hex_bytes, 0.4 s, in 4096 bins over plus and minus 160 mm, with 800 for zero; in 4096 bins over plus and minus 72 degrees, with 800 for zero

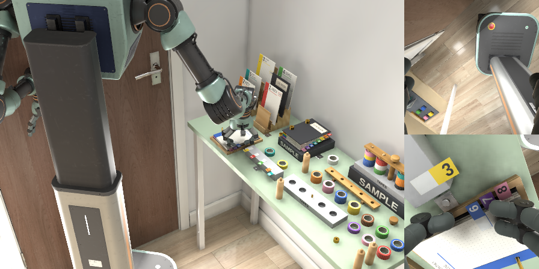R 127 1181 1573, -3 100 8, -100 -3 -6, 37, tips 0 -26 129, 12 25 130, -12 31 131. L -579 1067 1505, -1 100 0, 98 1 -20, 126, tips 0 75 145, 12 -74 147, -12 -74 147. Base. Camera 1206, -1 58 81, 100 2 0

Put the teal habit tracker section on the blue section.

7F880972D800800800BAF8008008008008008008007CF7FF804803800800800800000800800800800800800800800800800800800
